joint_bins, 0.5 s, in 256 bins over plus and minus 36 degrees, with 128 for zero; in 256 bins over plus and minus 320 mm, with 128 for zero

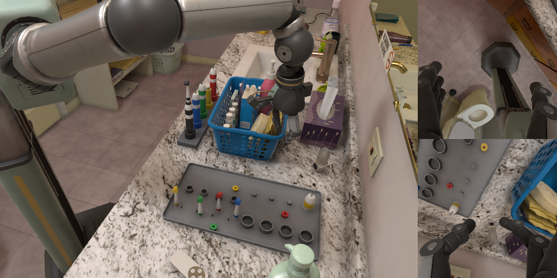R joints 132 53 -139 81 -74 25 31, 579 -471 202, 10 3 -99, 14 99 4, 35, tips 0 -27 145, 23 102 129, 0 26 146, -23 102 129. L joints 159 49 -107 140 -80 56 -91, 301 205 345, 0 0 -100, 0 -100 0, 126, tips 0 76 145, 23 -74 147, 0 -74 147, -23 -74 147. Torso joints 762. Base. Camera 161 -924 670, 32 70 -64, 91 -42 0

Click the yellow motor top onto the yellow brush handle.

74 126 146 40 136 133 75 72 128 128 128 128 128 128 128 128 128 128 128 128 128 128 128 129 128 128 129 255 128 128 128 128 128 128 128 128 128 128 128 128 128 128 128 128
